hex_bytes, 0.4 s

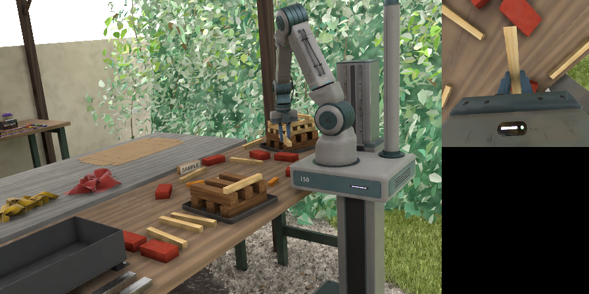R 239 448 1894, 0 100 0, 100 0 7, 19. Base. Camera 585, -2 24 97, 100 9 0

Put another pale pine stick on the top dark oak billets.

66B5A47947F87E6472E3F800800800
